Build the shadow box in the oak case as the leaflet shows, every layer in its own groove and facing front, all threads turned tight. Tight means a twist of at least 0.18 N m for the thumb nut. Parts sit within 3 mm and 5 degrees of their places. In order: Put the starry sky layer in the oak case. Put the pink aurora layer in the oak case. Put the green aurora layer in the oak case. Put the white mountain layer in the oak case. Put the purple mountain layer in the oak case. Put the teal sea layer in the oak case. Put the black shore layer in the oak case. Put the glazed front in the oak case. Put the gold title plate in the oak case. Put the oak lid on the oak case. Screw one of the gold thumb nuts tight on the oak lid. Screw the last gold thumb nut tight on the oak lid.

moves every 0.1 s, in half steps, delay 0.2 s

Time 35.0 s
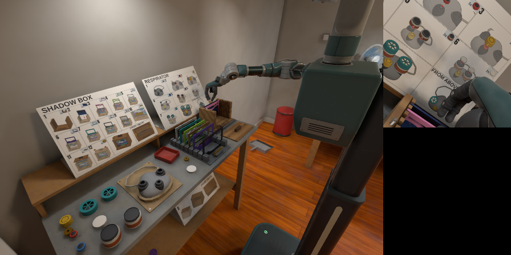C530 R525604519490599510424486564010t515534625i524559626m507560625r490541562l479540556e632562509

R457500397507500513500r500500502
R453500400500500502500
R453502400494500493500
R451502401490500486500
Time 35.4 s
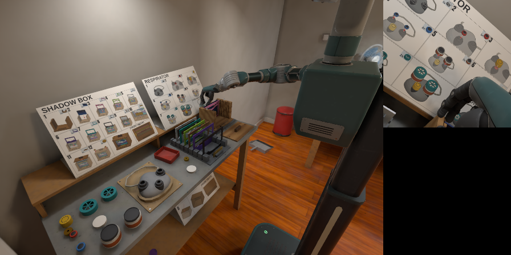C530 R516604499477596517427472563010t515534625i524559626m507560625r490540565l478540559e623567507

R451504401488500482500
R452512403488500482500l501499501
R458524409488500482500
R470544437490500486500
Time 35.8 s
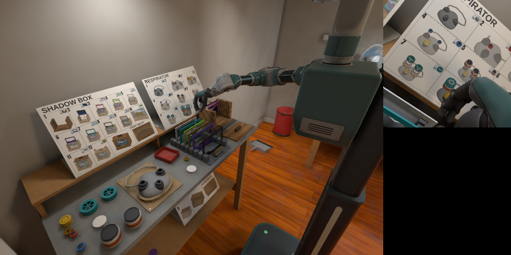C530 R507604479485598512426481564010t515534625i524559626m507560625r490540566l478540559e603569502

R486560468491500490500
R498564490494500493500
R501552498
R499534496
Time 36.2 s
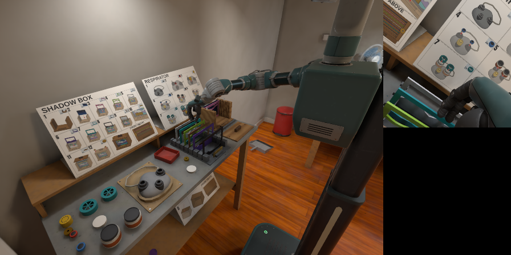C530 R500613466495600505424493565010t515534625i524559626m507560625r490540566l479539560e591572496

R499520496
hold
hold
R500502498m499501501
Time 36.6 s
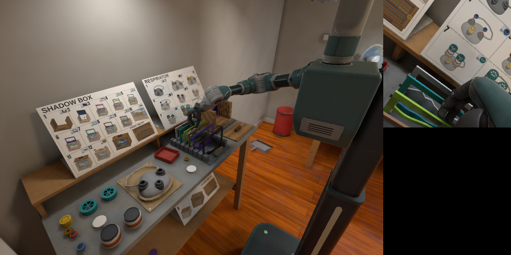C530 R501621466496600503424495565010t515534625i524559626m507559625r490540566l479539560e591575495

hold
Rt500504500i500497500m500499501
Rt500506500i500494500m500496501
Rt500506499m500496500
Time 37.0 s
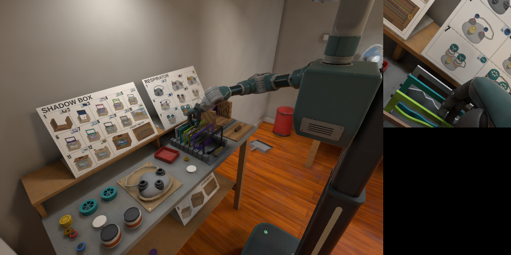C530 R500621466496600503424495565009t515534625i524559626m506558625r490540566l479539560e591575494

Rt500506500i500494500m500494500
R501496498t500505499i500498499m500498499
R501482498t501511496i499495497m500497497r500500498l500501498
R501466496t502516493i498493496m500494496r500500497l501500497
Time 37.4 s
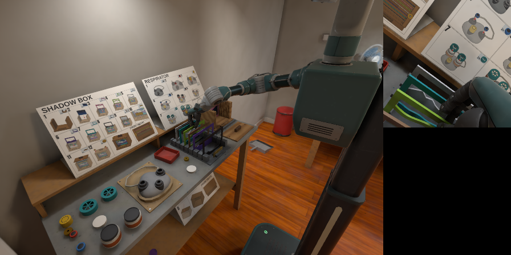C530 R500621466496600503424495565000t515539625i524554626m506554626r490540566l479539560e591575494

R499442496r500500497l501500497
R499426496m499494497r500500497l501500497
R499410496r500500497
R501398496t501513495r500500497l500500498
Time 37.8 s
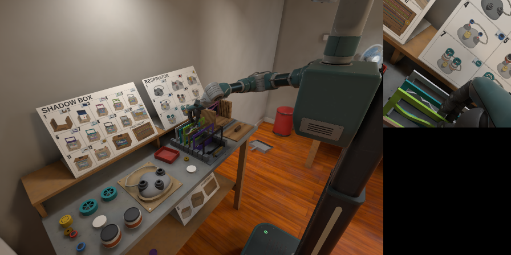C530 R501615466496600503424495565000t515541624i524554626m507554625r490540563l479539557e590572495

R501392496i498492497r500500497l500500498
R502392501e488454503
R513406521r500501497l500501498e509462512
R526424547500500500500
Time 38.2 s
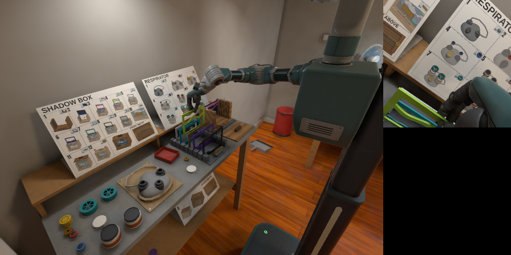C530 R501595466496600504424495565000t515541624i524554626m506554625r490540560l479539554e588562497

R541454575
R548482587t502514495r499501499l500501499
R549498593
R549500591502500501500
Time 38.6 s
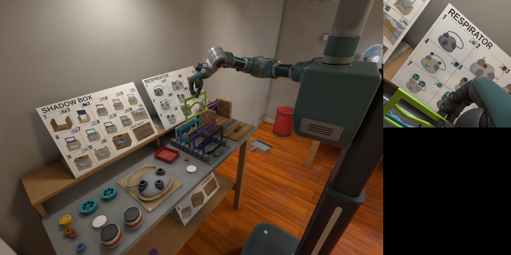C530 R505580475496600504424494565000t515541624i524554626m506554625r490541557l479540552e594555501

R549500591r500502499l500501499
R549500591
R549500593
R549500593
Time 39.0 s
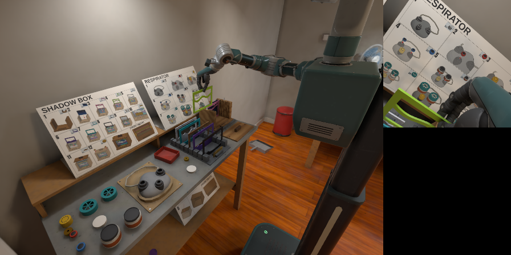C530 R515580494496600504424494565000t515541624i524554626m506554625r490542556l478541551e610555507

R548500589502500501500
R544500582
R539500569
R530498555
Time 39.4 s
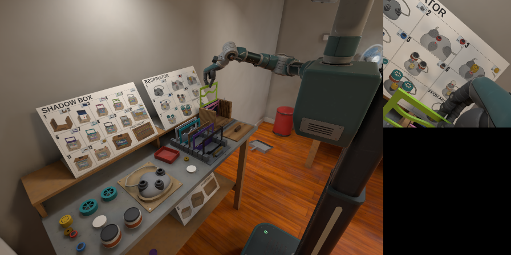C530 R525580514496600505424494565000t515541624i524554626m506554625r490543556l478542551e625555509

R519498535
R511498520
R506500507
hold
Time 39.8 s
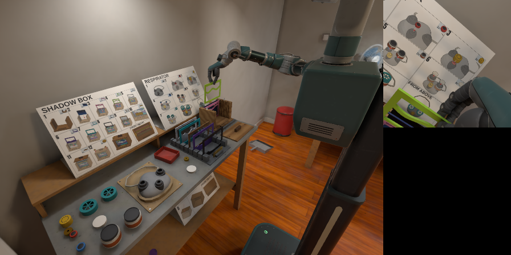C530 R531580526495600505424493565000t515541624i524554626m506554625r490543556l478542551e633555510

hold
R501498496
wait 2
R501518496504502499500
R503536495505502497500
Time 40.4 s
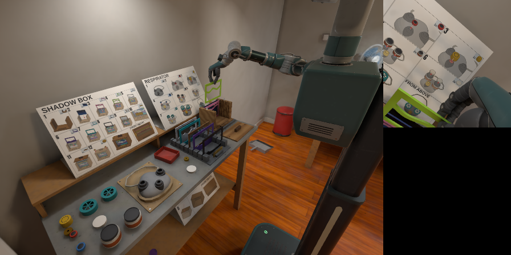C530 R532580527495600505424493565000t515541624i524554626m506554625r490543556l478542551e633555510

R502540493
R501524496
R501516498
R501512498
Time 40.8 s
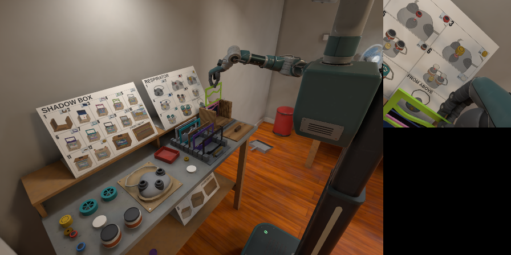C530 R532586527497600507425493565000t515541624i524554626m506554625r490543556l478542551e634557509

R499512496
R499510496i498491496
hold
hold
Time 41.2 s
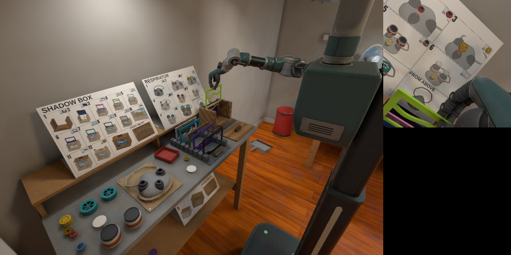C530 R532589527497600507425493565000t515541624i524554625m506554625r490543556l478542551e634558509

hold
R501512498
R501528498
R501548498
R500560498
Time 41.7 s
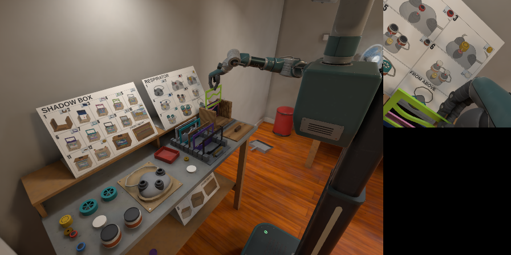C530 R532591527497600507425493565000t515541624i524553625m506554625r490543556l478542551e635559509

R501572498
R501572498502500500500
R501562498
R501550496
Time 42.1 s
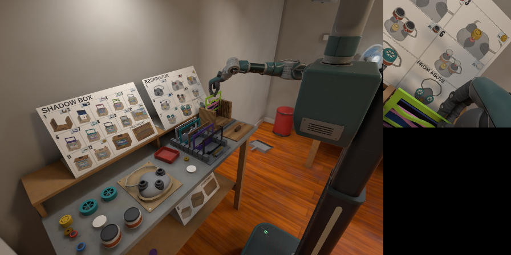C530 R532603527497600507425493565000t515541624i524553625m506554625r490543556l478542551e636563508

R501534498
R501518498t502511496i498493497m500496498
R500506498t501504499i499498499m500499499
Rt500499500i500501500m500501500
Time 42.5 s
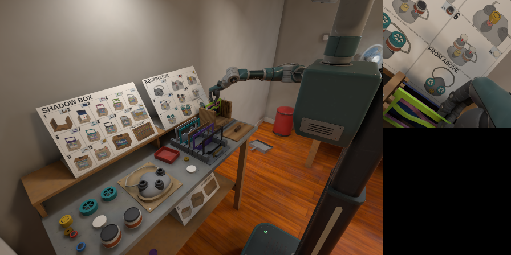C530 R532613527497600507425493565000t515541624i525553625m506554625r490543556l478542551e636567508

Rt500499500i500501500m500501500
Rt500498500i500502500m500502500
Rt500498500i500503500m500503500
Rt500497499i500505500m500504500
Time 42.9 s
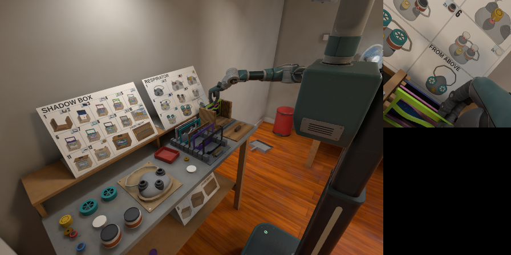C530 R532614527497600507425493565001t516538625i524554625m506555625r490543556l478542551e636567508

hold
Rt500499500i501505501m500503501
Rm500503501
Ri502505502
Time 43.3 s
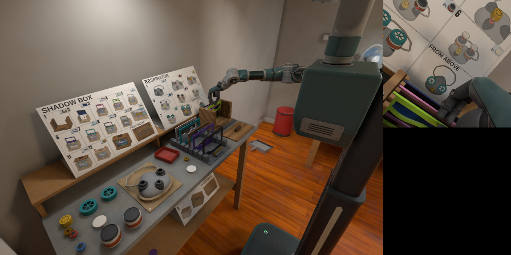C530 R532614527497600508425493565007t515536624i524556624m506558624r490543556l478542551e636567508

hold
hold
R499488496i501506502
R499472494m499500501
R490458486501500504500m500498500
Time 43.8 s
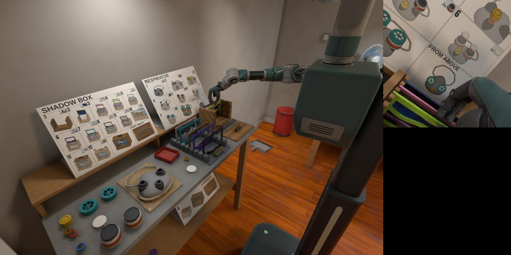C530 R532614527497600508425493565008t515536624i525557625m506560625r490543556l478542551e636567508

R481452472504500507500t500499500i499498499r500499502l500499501
R463460449507500511500r500498506l501498505
R448476430510500514500i499497499r500499504l500498504
R437490418511500518500r500497504l501499506
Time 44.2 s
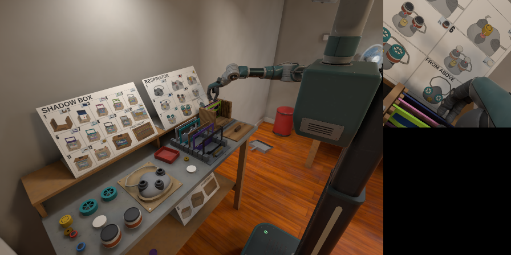C530 R529606524493599509425489565010t515535624i525561626m506559625r490542557l478541551e635565508

R437496417511500520500r500498504
R437498417509500519500l501499504
R435500417507498513500l500500502
R433500417500498502500r500501501l500500501
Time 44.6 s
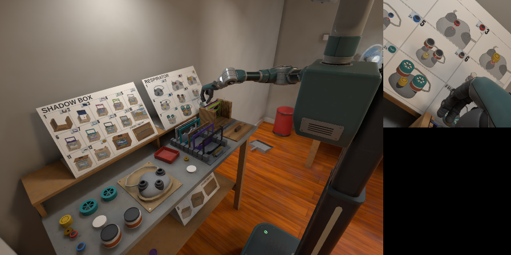C530 R517604509481597516427475564009t515535624i524559625m506559625r490539564l479539558e626569507

R431502418494500493500r500501501
R431502418488500486500r500501501
R431504420488500482500
R432512422488500482500e401502456
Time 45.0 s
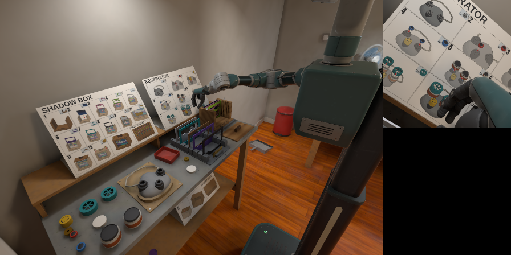C530 R503604492480597515427476564009t515535624i524559625m506559625r490540565l479539560e610573503

R437524427488500484500e412510451
R459546448490498486500e443518460
R480560476493498489500
R496562493495500495500
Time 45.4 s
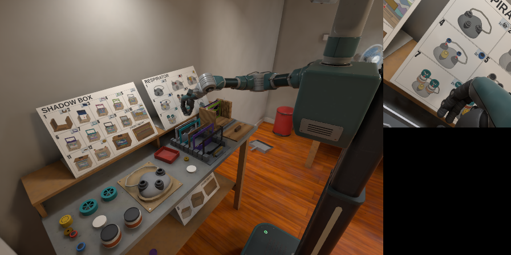C530 R490608477492600506425490565009t515535624i524559625m506559625r490540566l479539560e590573495

R501550498498500499500
R501532496
R500518498
R499506496
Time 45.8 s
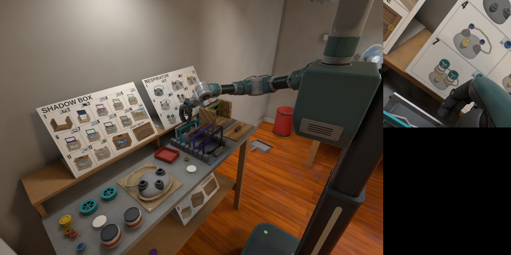C530 R489619476497600503424495565009t515535624i524559625m506559625r490540566l479539560e587577491

hold
R501500498
hold
Rt500502500i500498500m500498500
Rt500505500i500496500m500495500
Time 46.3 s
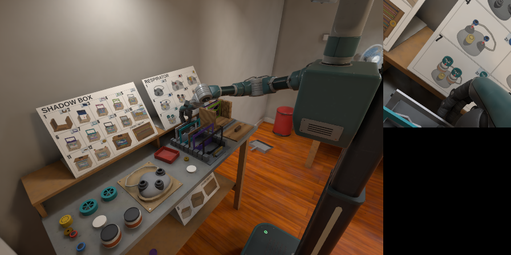C530 R489621476496600503424495565009t515535624i524559625m506559625r490540566l479539560e587578491

Ri500496500
Rt500505500i499495500m500495500
R500496498t500501500i499495500m500499500
R500482498t500503499i499499500m500499499
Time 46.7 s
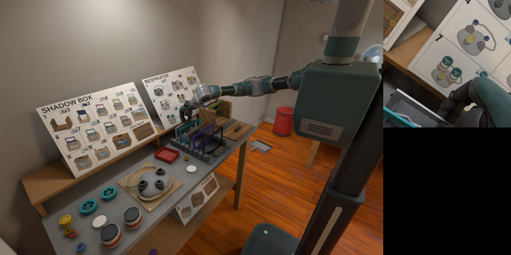C530 R489621476496600503424495565001t515538625i524555625m506555625r490540566l479539560e587578491

R499462496t501509497i499498499m500497498r500500499l500500498
R501438496t501515494i499496497m500494497r500500497l501500497
R501418496i499494497
R499400496t501514495i499493497m499493497r500500497l501501497e485458506
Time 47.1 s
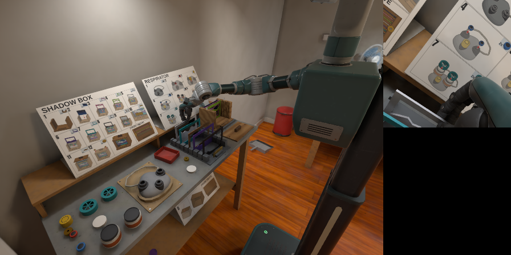C530 R488616476496600504424495565000t515540624i523554626m506554625r490540565l478539559e586577491

R501388496r500500497e483452504
R504384499l500500498e487450505
R510386508t501513495r500500497l500500498
R532412531500500500500
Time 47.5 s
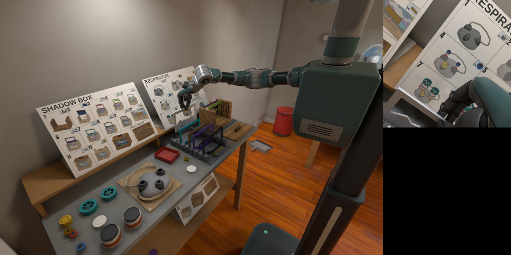C530 R489596476496600504424495565000t515540624i524554625m506554625r490540561l479540555e584568493

R557442558r500501497l500501498
R574472577
R580490584500500502500
R580500584r499501499l500501499e596512539
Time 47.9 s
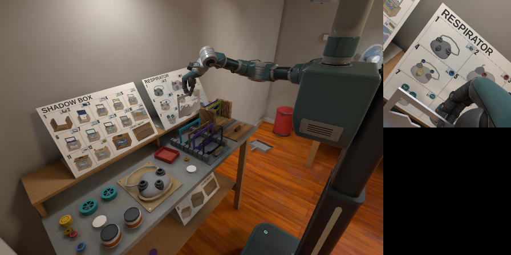C530 R497580484496600504424494565000t515540624i524554625m506554625r490541558l479541553e588560497

R579502582e594512531
R579500582502500500500e592508525
R579500582r500501499l500500499
R576500578
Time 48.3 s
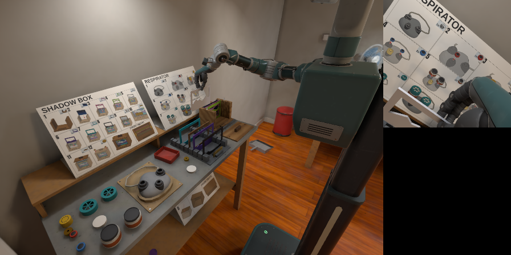C530 R513580502495600504424494565000t515540624i524554625m506554625r490542557l478542552e607561505

R571498573
R560500562
R549500550
R532498531
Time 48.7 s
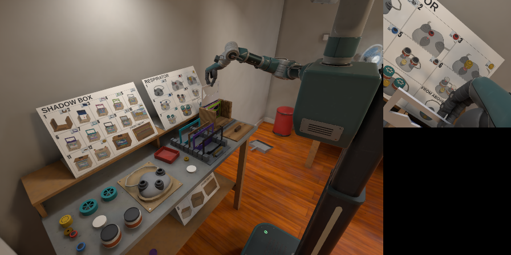C530 R528580518495600504424494565000t515540624i524554625m506554625r490542556l478542551e625561509

R521498518
R510500506
hold
hold
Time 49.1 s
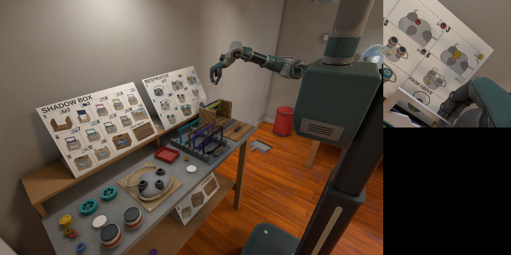C530 R534580525495600504424494565000t515540624i524554625m506554625r490542556l478542551e634560509

hold
R501516496504498501500
R503532495508498500500
R503536495506498499500
R501524496
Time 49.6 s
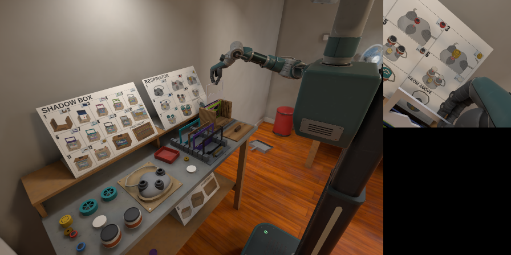C530 R534581525495600505424493565000t515540624i524554625m506554625r490542556l478542551e635560509

R500516498
R500512498
R501510498
R501510496
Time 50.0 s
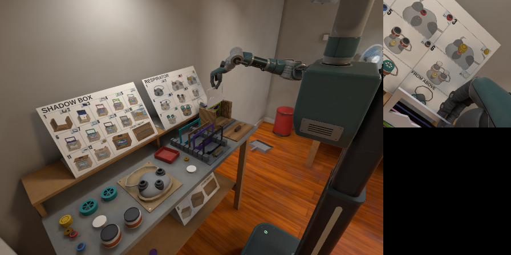C530 R534588525496600508423492564000t515540624i524554625m506554625r490542556l478542551e636562509

hold
hold
hold
R500512498
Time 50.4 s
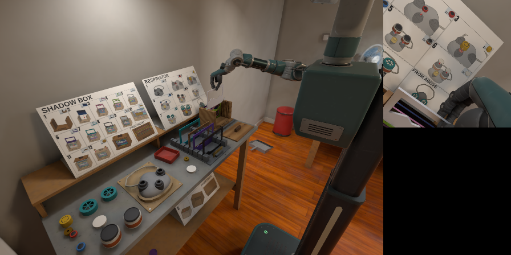C530 R534590525496600508424492564000t515540624i524554625m506554625r490542556l478542551e637563508

R500528498
R501548498
R501560498
R501570498
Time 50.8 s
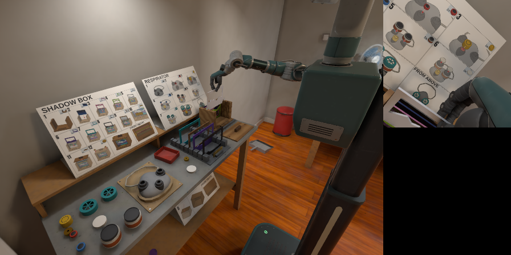C530 R534592525496600507423492564000t515540624i524554625m506554625r490542556l478542551e637564508

R501572498
R501564498
R501550498
R501532498
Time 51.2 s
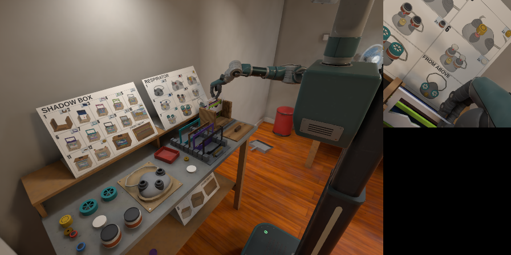C530 R534606525496600507423492564000t515540624i524554625m506554625r490542556l478542551e639569507

R501520498t501510497i499495498m500494497r500501500
Rt500503499i499498499m500498499r500501500
Rt500499500i500501500m500501500r500499500
Rt500499500i500502500m500502500r500499500
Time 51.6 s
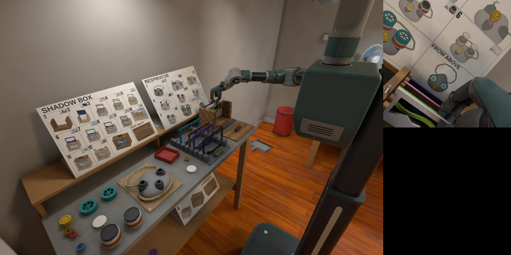C530 R535614525496600507423492564000t516540624i524554625m506554625r490542556l478542551e639571506

Rt500499500i500502500m500502500
Rt500498500i500503500m500503500
Rt500498499i500504500m500503500
hold
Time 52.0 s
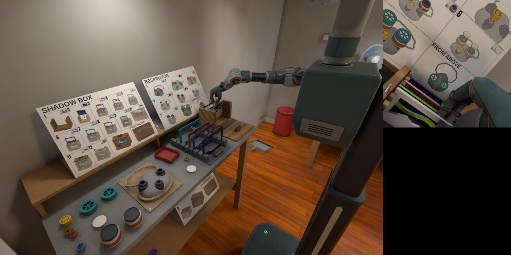C530 R535614525496600507423492564002t516538624i524555625m506555625r490542556l478542551e639571506

Rt500499500i501504501m499502500
Rm499502500
Ri501504501m500501500
hold
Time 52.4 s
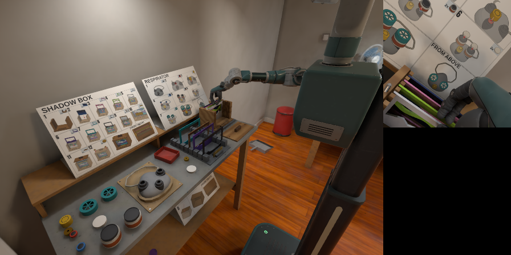C530 R535614525496600507423492564007t515536624i524557624m506558625r490542556l478542551e639571506

hold
R499486496i501504502
R499470494i501505502m500499500
R495456481503500503500i500502501m500500501r500500501l500499501
R490454459504500507500t500499500i499498499r500498503
R481464430507500511500r500499506l501498505
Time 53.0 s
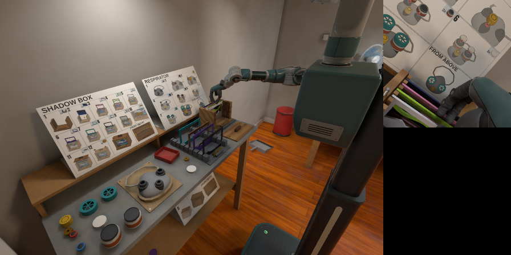C530 R534610525495600507424492564009t515536624i525561626m506558625r490542556l478542551e639570507

R474478408508500515500r500499504l501499504
R468490394510500516500m500500499l501498504
R467496391511500518500r500500502l500500504
R467500391508500517500r500500502
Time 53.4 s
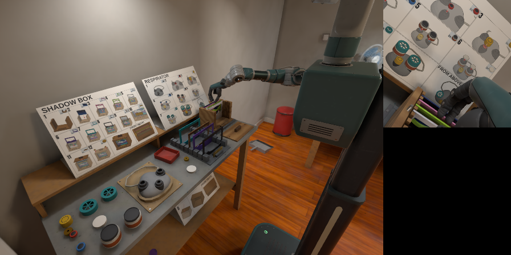C530 R530604511486598512425482563009t515535624i524559625m506559626r490540561l478539555e637571507

R467500391505500511500r500500502l501500502
R464500392500500500500r500500502l501500501
R462502392494500493500r500500502
R462502392490500486500r500500502e398522471
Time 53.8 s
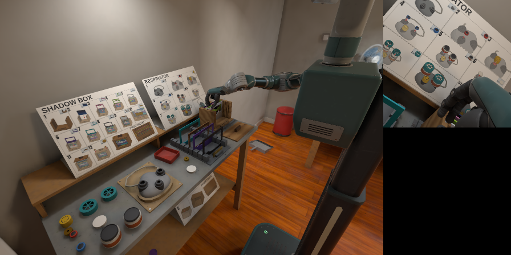C530 R523604489477596517427472562009t515535624i524559625m506559625r490540564l479539559e628578505

R464506392488500482500e396506470
R462510394488500482500e395476474
R466520401488500484500e405452480
R477542431490500486500e439466486
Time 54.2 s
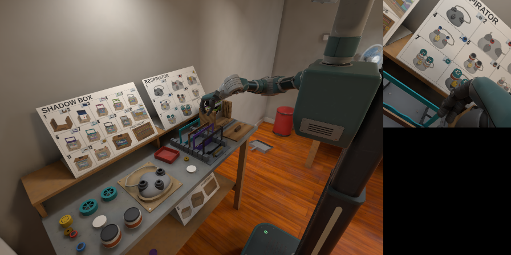C530 R516605468486599510425483564009t515535624i524559625m506559625r490540566l479539559e607581499

R487560464493500489500e474498488
R497564486494500493500
R501552494497500497500
R501536498
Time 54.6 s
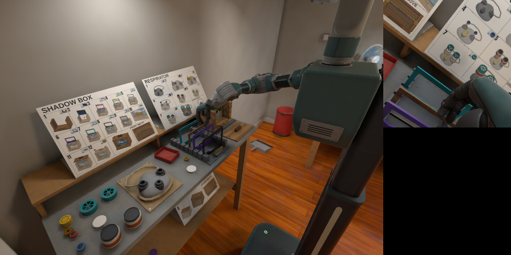C530 R512614456495600505424493565009t515535624i524559625m506559625r490540566l479539559e593576496

R499522496
hold
R500504498
Rm501502501
